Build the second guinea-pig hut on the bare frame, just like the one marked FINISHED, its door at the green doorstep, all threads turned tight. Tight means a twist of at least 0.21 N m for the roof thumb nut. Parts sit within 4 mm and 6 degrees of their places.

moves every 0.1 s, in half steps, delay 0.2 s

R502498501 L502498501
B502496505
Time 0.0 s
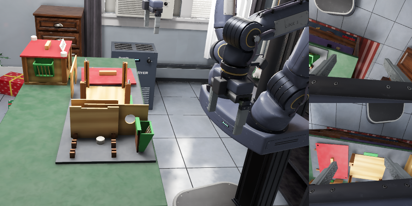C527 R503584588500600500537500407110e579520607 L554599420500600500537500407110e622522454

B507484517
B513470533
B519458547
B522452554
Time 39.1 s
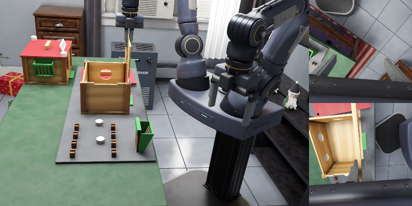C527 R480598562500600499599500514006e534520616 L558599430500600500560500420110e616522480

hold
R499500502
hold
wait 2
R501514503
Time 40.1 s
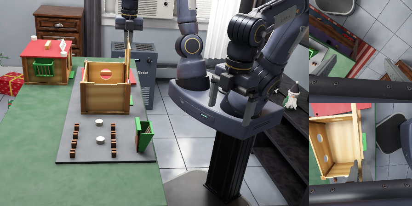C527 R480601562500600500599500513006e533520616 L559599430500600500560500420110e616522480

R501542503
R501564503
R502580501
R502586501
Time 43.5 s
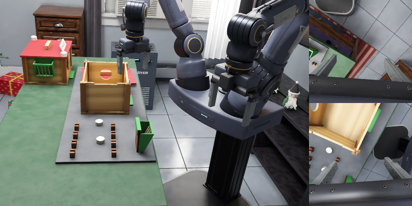C527 R489614530500600501576499565110e506527604 L558599430500600500560500420110e616522480

R527532401500450500500e442550410
R527532401499450502500e455550406
R528532404497450501500
R528532404497448501500
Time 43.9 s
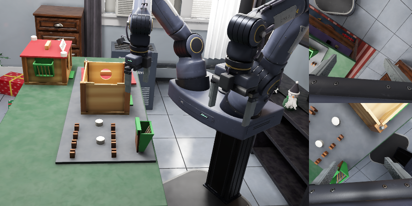C527 R494621509500600501546499589110e492537586 L559599430500600500560500420110e616522480

R527532406497450501500
R526530409499452502500
R521528416500456500500
R517522434498464499500
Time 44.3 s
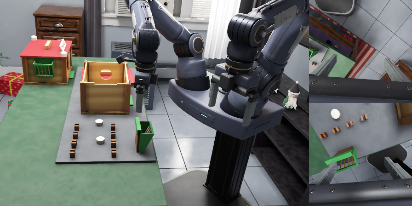C527 R500628488500600500510500599110e488547565 L559599430500600500560500420110e616522480

R512514457497476501500
R507506481497488501500
R501500496
hold
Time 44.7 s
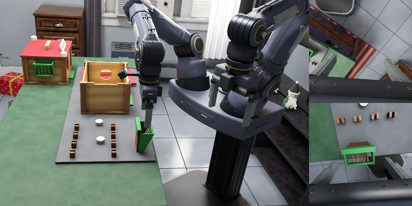C527 R504632475499600500487500599110e489556551 L559599430500600500560500420110e616522480

hold
hold
hold
R499522502
R499544502
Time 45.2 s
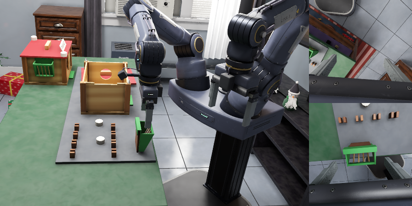C527 R504632475499600500486500599110e489556550 L559599430500600500560500420110e616522480

R499558504
R499558504500500500460
R499548504500500500460e489528489
R499532502499500502460
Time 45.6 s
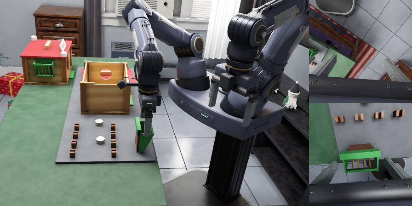C527 R503642475500600500486500599110e488559549 L559599430500600500560500420110e616522480

R499514502
R501504503500500500500
R501500503500500500460
R501498503500500500490
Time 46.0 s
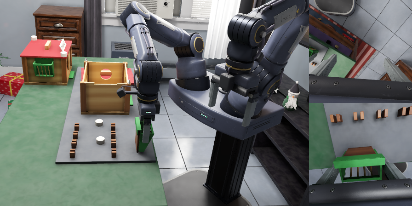C527 R503648475499600500486500599088e487563547 L559599430500600500560500420110e616522480

R501498503500500500490
R501498503500500500490
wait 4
R499476502
R499450502
R501424503
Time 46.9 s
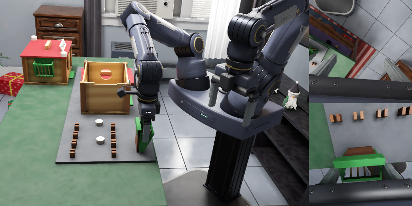C527 R503648475499600500487500599085e487563547 L559599430500600500560500420110e616522480

R501410503
R501400503
R498400506500502500500e513470516
R489412517500514500500
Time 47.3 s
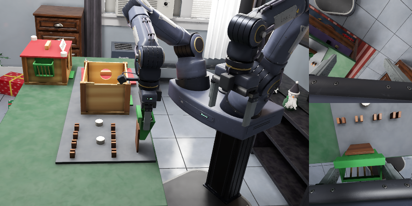C527 R503634475499600500487500599085e489556550 L559599430500600500560500420110e616522480

R477432532501528498500
R463460548500540500500
R452484559500552500500
R450502564500558500500
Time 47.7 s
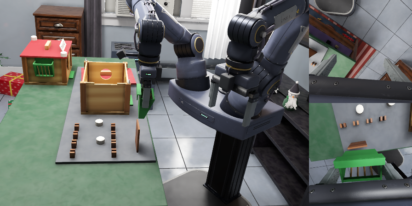C527 R501615478499600500497500600085e491549556 L559599430500600500560500420110e616522480

R451508562500556500500
R450508564500556500500
R450508564501556498500
R450508564501558498500e495488552
